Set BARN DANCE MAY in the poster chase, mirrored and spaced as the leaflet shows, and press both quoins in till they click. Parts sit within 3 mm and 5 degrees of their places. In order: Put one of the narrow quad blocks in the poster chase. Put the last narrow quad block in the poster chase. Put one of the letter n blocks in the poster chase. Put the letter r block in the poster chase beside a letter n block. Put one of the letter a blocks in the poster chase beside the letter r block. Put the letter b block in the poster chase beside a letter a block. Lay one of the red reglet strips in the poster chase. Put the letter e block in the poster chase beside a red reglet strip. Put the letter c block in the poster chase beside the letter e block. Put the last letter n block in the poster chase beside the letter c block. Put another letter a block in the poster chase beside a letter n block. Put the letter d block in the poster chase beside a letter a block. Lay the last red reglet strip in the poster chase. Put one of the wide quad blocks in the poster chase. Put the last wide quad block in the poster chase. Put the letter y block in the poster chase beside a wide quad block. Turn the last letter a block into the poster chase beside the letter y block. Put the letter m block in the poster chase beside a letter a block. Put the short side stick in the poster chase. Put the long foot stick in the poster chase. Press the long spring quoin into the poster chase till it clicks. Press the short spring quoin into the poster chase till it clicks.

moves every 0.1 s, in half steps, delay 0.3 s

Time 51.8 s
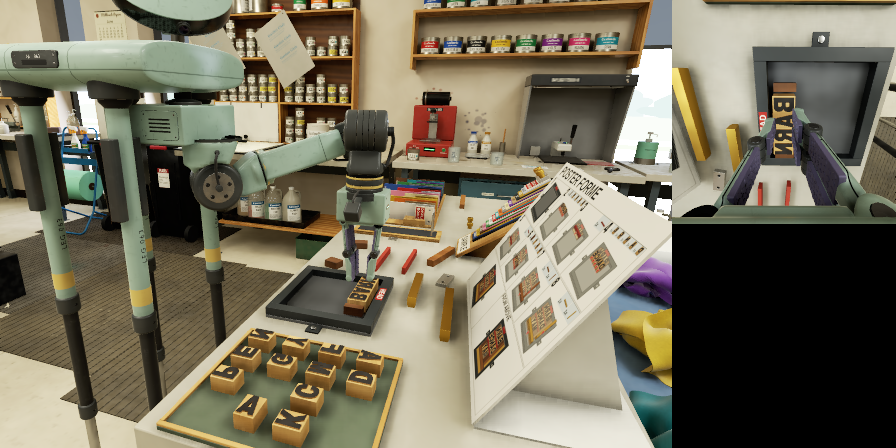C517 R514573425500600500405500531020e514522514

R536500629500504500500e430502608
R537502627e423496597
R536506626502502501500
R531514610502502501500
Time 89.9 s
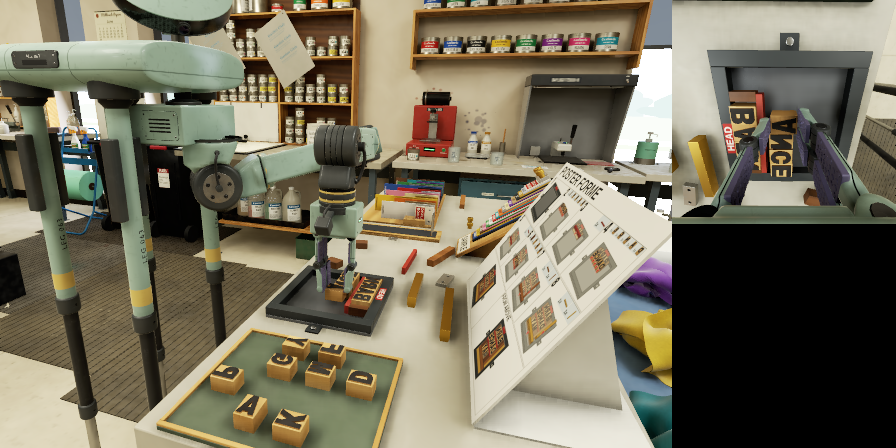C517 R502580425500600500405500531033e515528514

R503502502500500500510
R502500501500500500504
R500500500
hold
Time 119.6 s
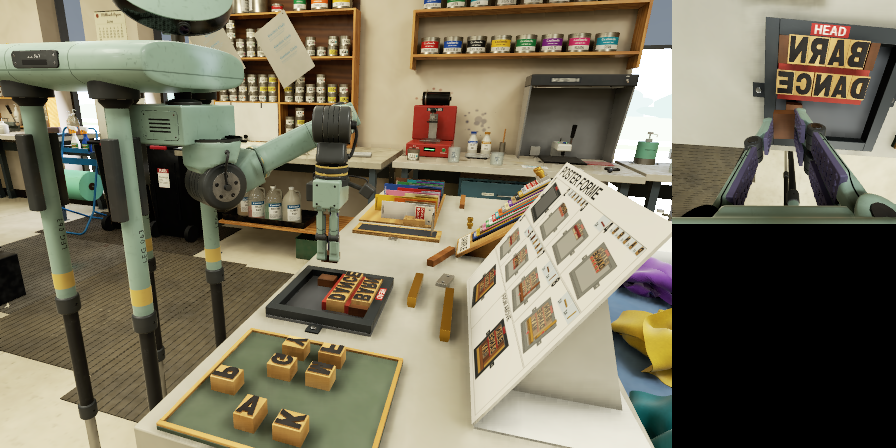C517 R498572444500600501475501403025e499516537

R483520442499504502500
R491520471
R497514490
hold
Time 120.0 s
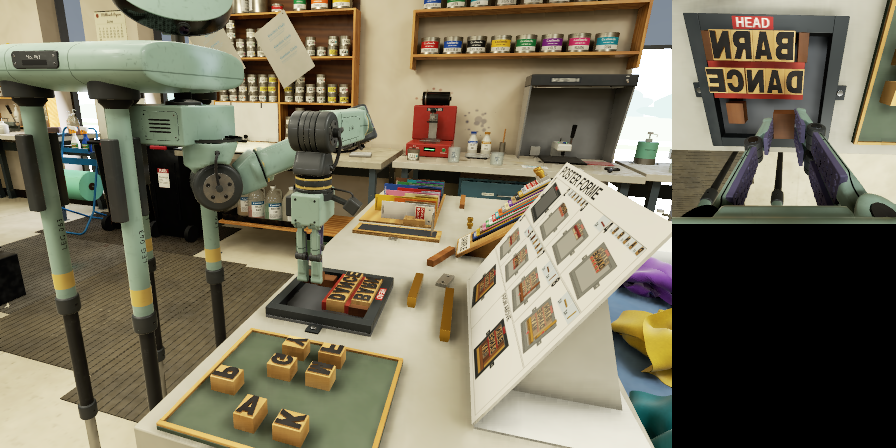C517 R491574424500600501470501405025e512516513

hold
hold
hold
R500510500
R500520500
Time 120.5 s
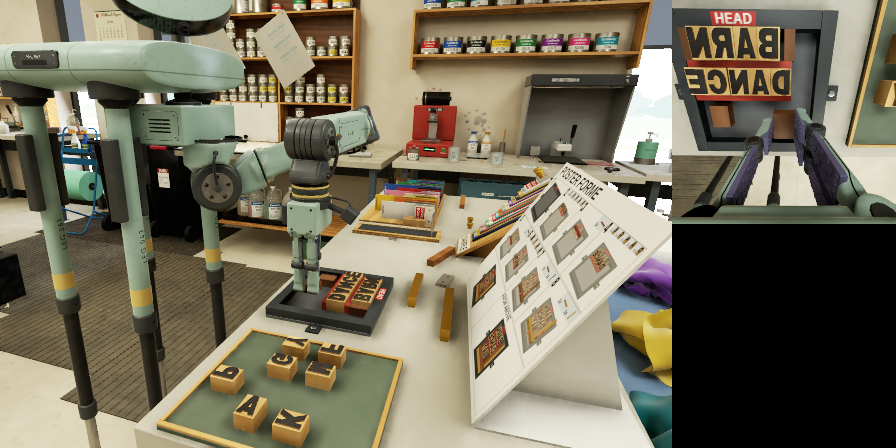C517 R490577421500600500469500405025e513517509

R500528500
R500528500
R500524500
R500518500498500499510
R500510500498500499504
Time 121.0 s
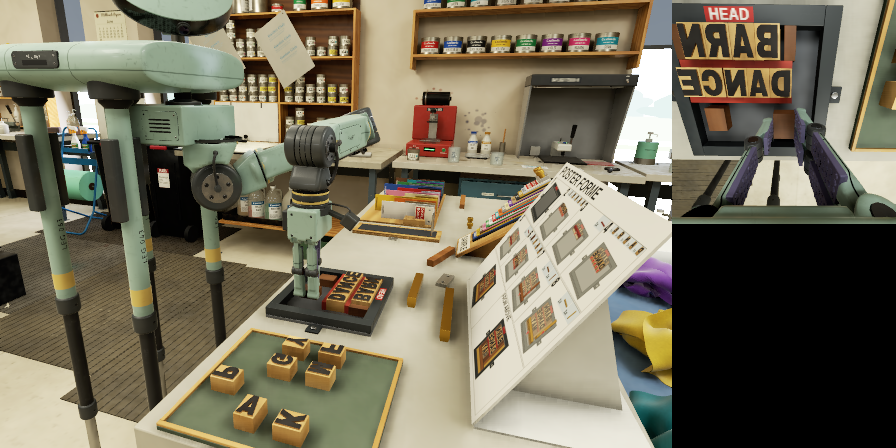C517 R490580421500600500469500405025e514518509

hold
hold
hold
hold
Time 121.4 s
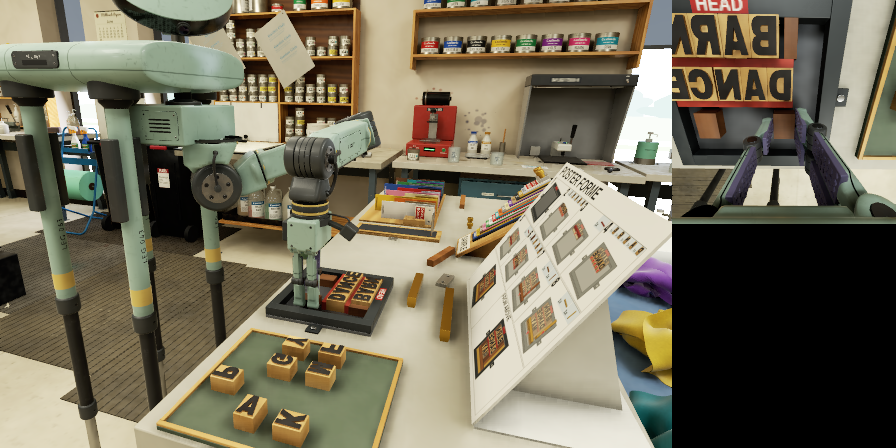C517 R490584421500600500469500405030e514520509

R500478500
R501456498500502500512
R500446493500508500500
R499448484502518501500
R498462469502538501500
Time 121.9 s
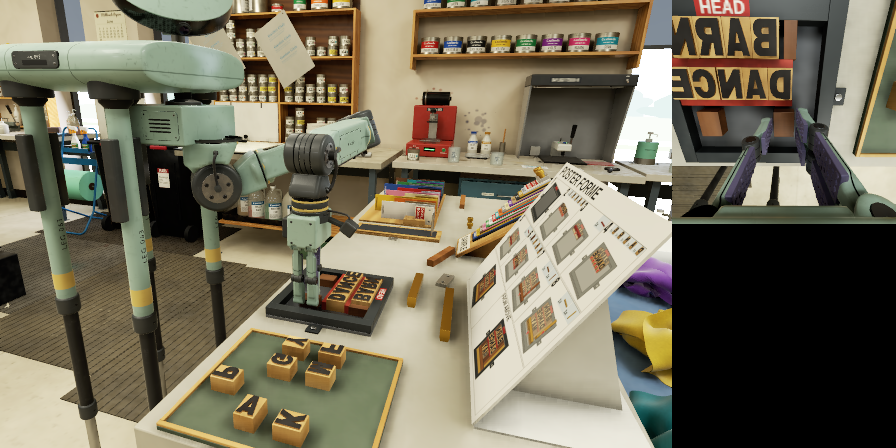C517 R490581421500600499469500405029e514519509

R496476452500556500500
R495488436500572500500
R494494428501582498500
R494498424498590499500e516532412
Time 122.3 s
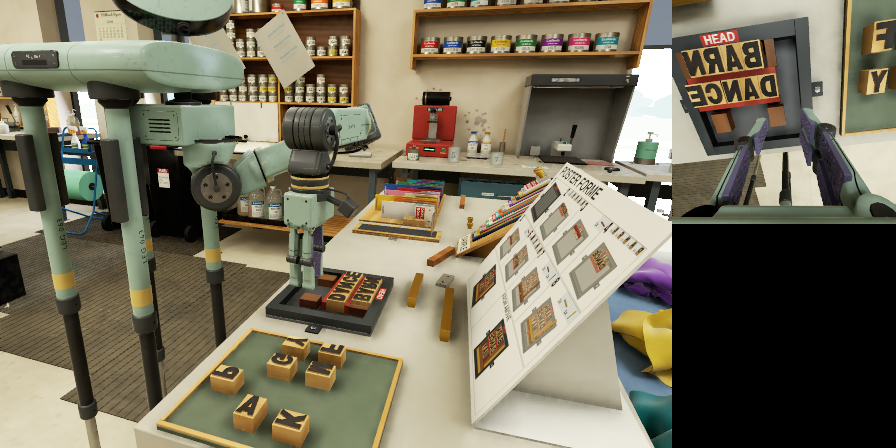C517 R490572417500600500451500413041e514516505

R493500422498592499500e512536414
R494502421498592499500
R493502422500590500500
R496504432500580500500
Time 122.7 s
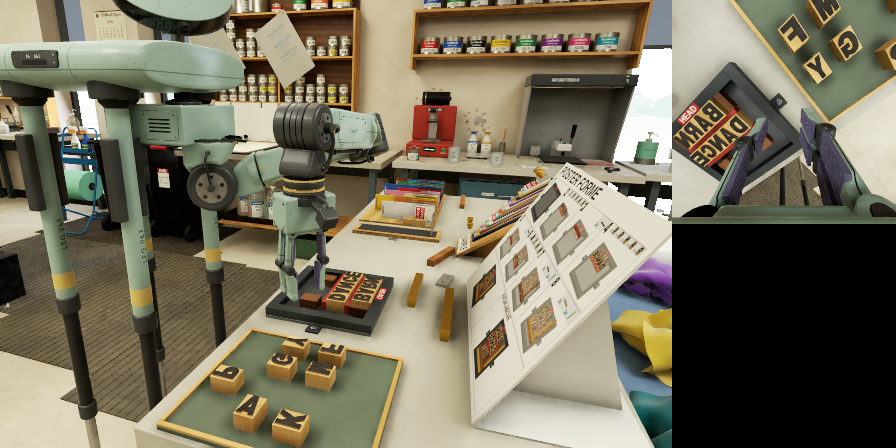C517 R489571402500600500411500455041e517521489

R496508445498566499500
R497514463498544499500
R498516479498524499500
R499510492498510499500
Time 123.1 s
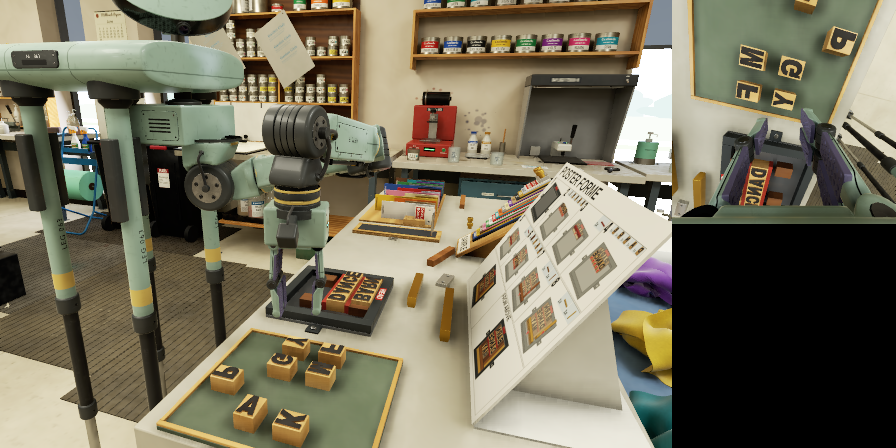C517 R487571387500600501401500514041e517526472

hold
hold
hold
hold
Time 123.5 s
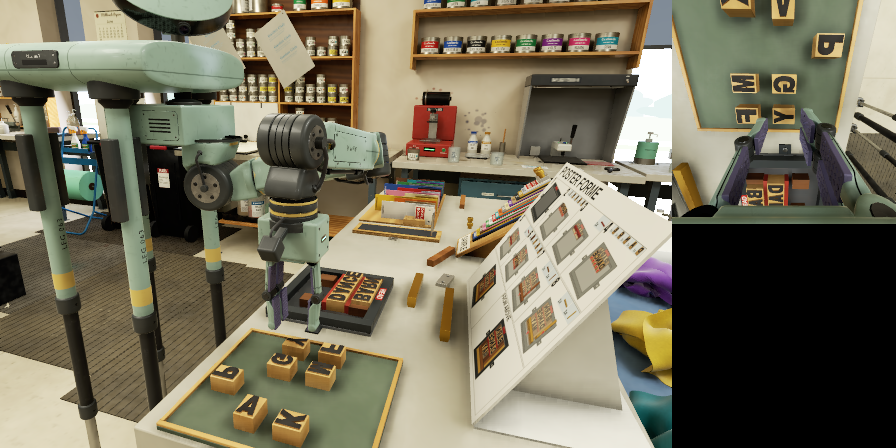C517 R487574383500600500405500530041e516528466

R502510501
R503520500
R501528498
R500528500
R500526500
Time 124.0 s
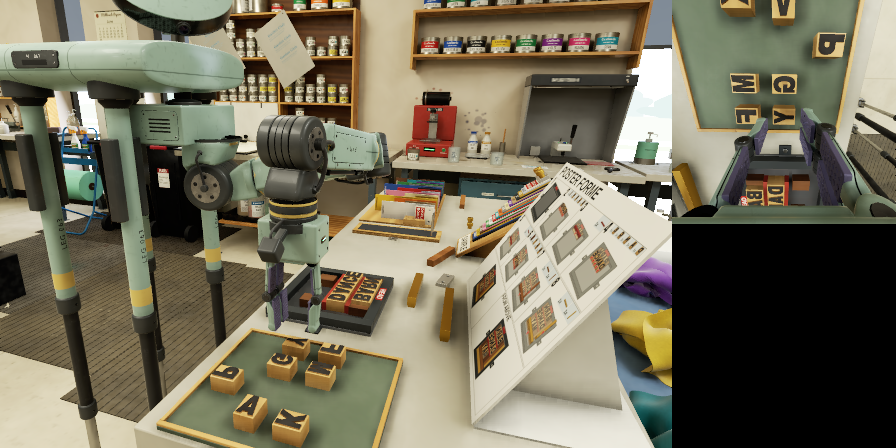C517 R487575383501600500405501530041e516529467

R500522500
R500512500
hold
hold
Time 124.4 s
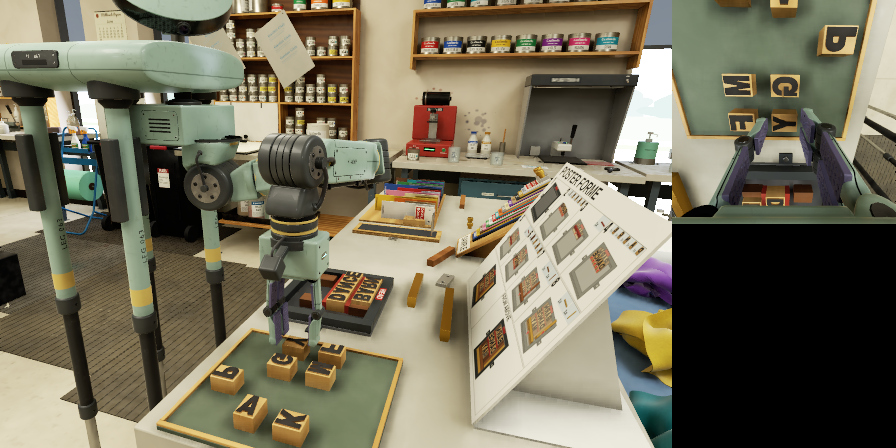C517 R487581383500600500405500530041e517531467

R500500500499500502486
hold
hold
hold
hold
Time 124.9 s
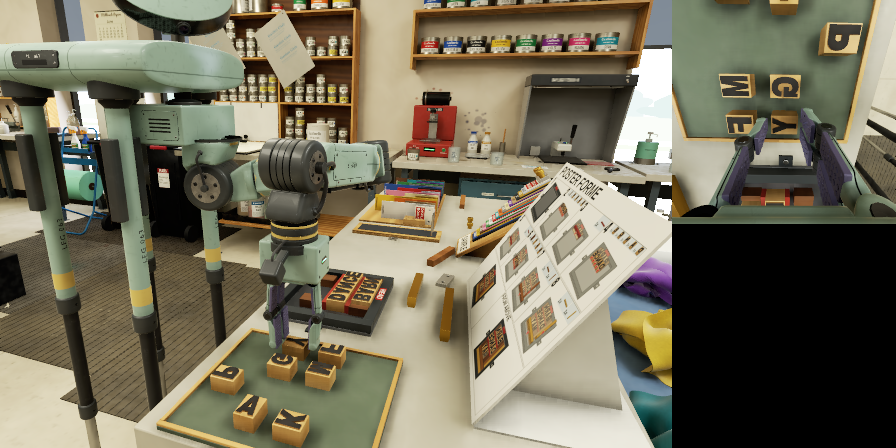C517 R487581383500600500405500530041e517532467

hold
hold
hold
R500482500
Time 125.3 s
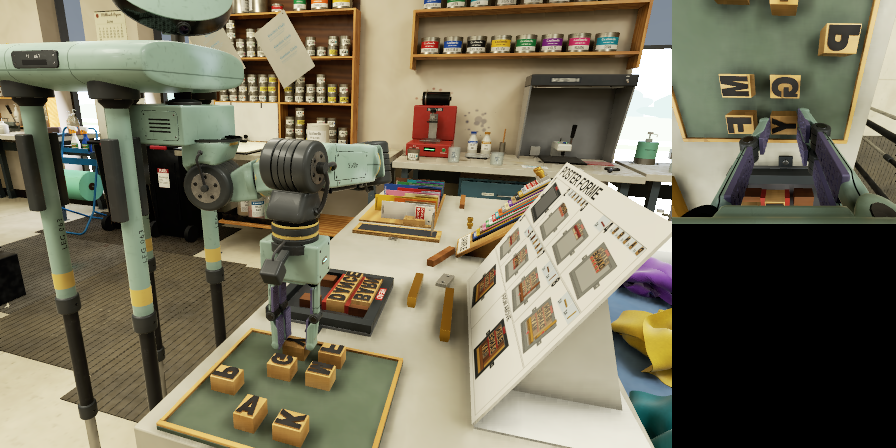C517 R487581383500600500405500530033e517532467

R500464503
R502454511
R505456526
R510464557e502468554
R513476590e503464590
R516486616e505480618
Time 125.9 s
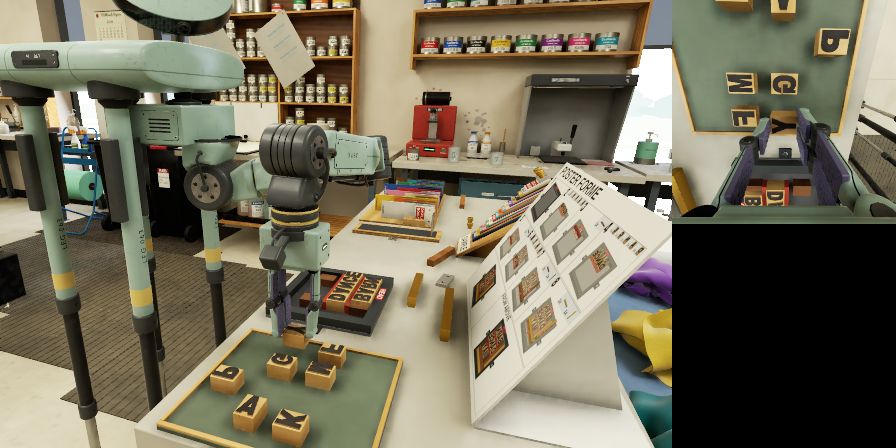C517 R487576384500600499405500530033e517529468

R518494630
R520500634
R520502634503502500500e478500641
R517508622e464486633
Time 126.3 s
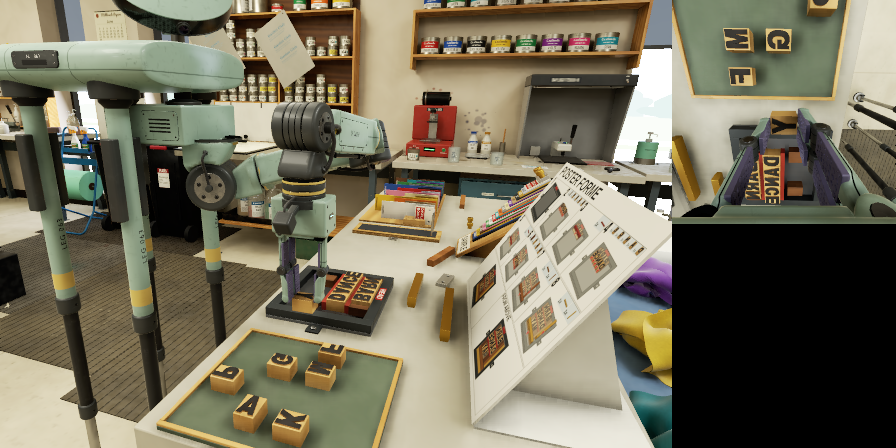C517 R490570400501600499405501530033e518524486

R514512605
R510518570503500502500
R507522538
R503516512
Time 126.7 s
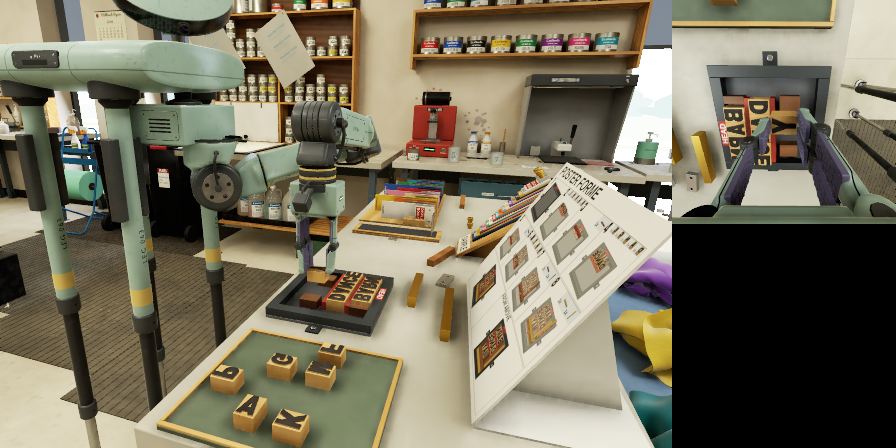C517 R494570427501600499405501531033e514524514

hold
hold
R500500500
hold
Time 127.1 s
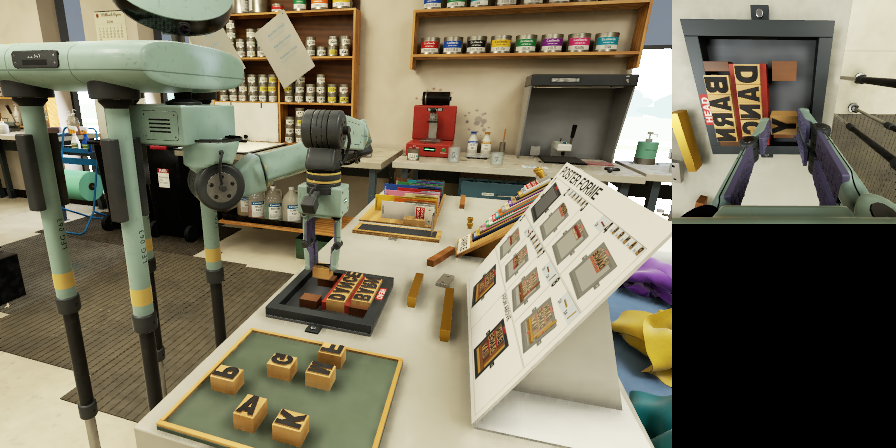C517 R495574437500600500405500531033e511527525

hold
R498508499
R498516499
R498524499
R500526500
R500524500
R502520501
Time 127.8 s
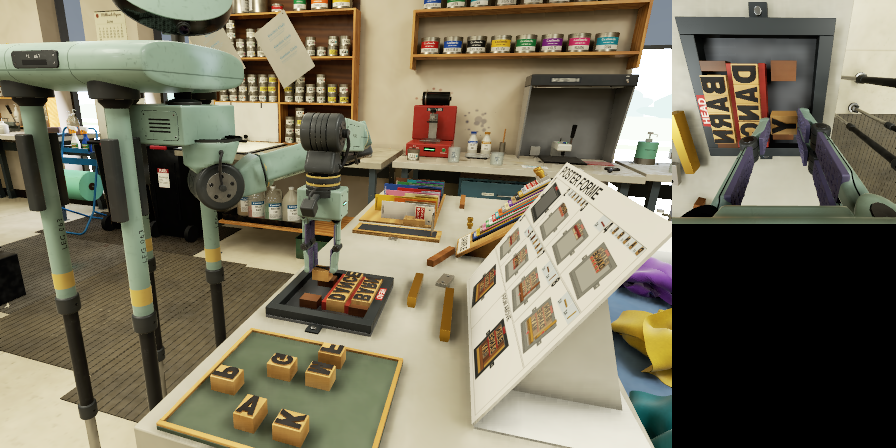C517 R495576437500600500405500531033e511528525

R503512510
R505504516
R506500522
R506502519
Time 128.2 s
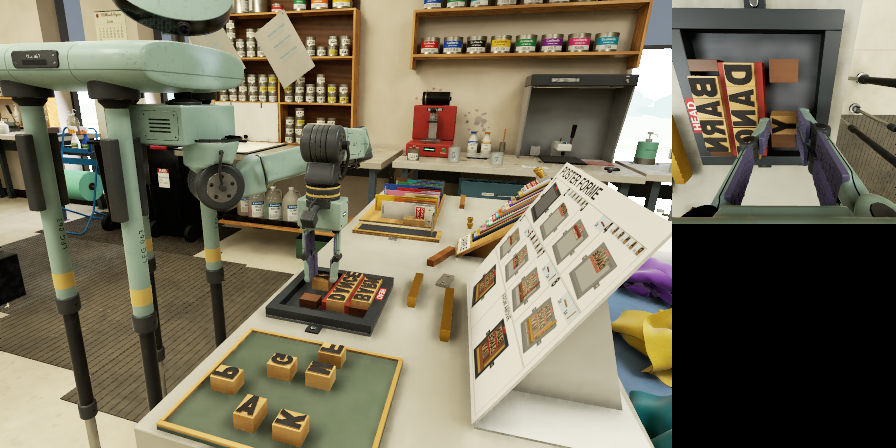C517 R495581437500600500405500531033e511530525

R505502514
R502502504500500500510
R502500501500500500504
hold
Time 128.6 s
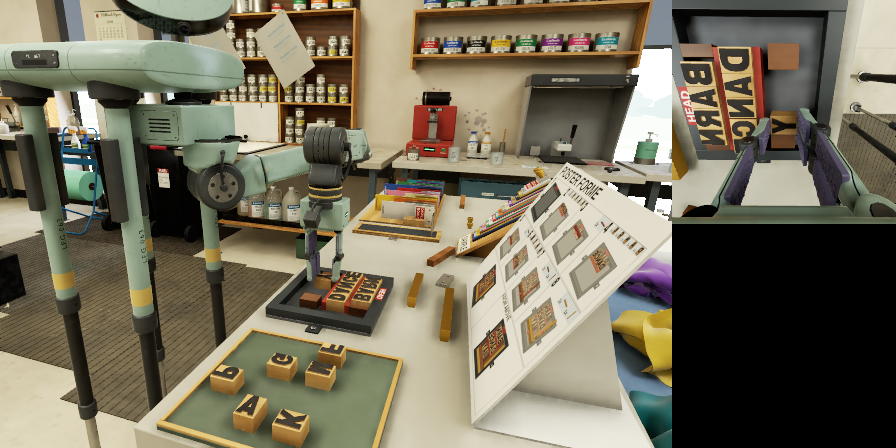C517 R496581441500600500405500531033e509531529

R500500500
hold
hold
R500488500
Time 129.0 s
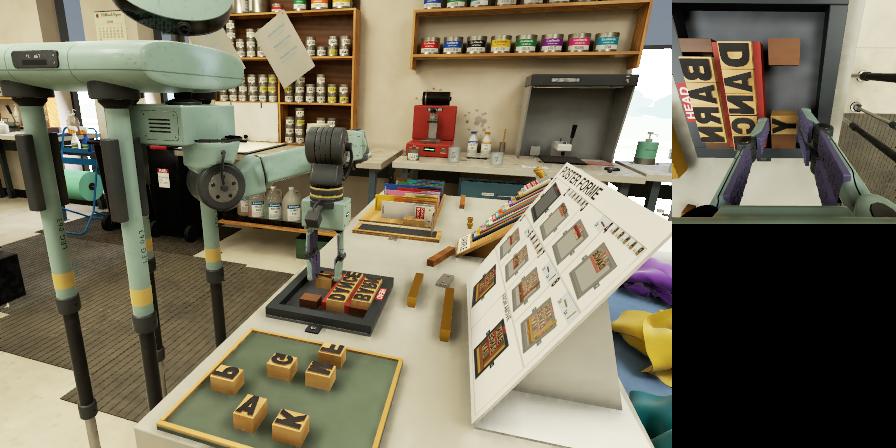C517 R497581441500600500405500531037e509532530

R500476500500500500504
R498464493500496500500
R497458480500490500500
R490462453500478500500
R483472425500464500500
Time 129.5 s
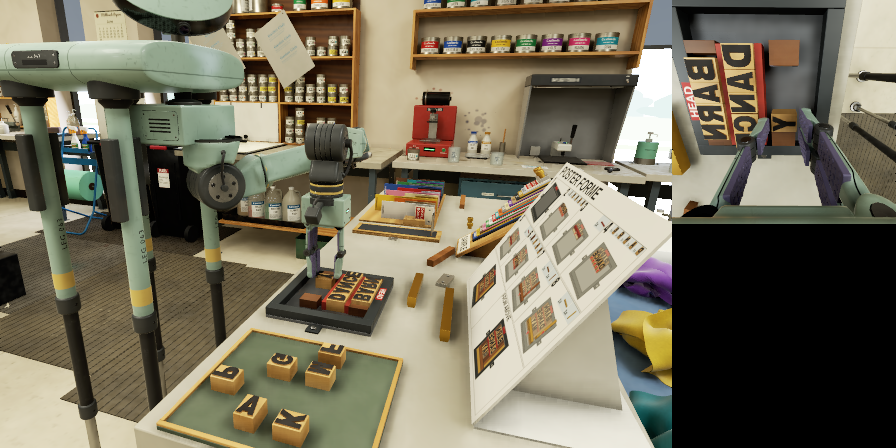C517 R496579441500600500405500531039e509530530

R476484398500450500500
R475492379500440500500
R473498368500436500500e522476359
R472500367498434499500e516494358
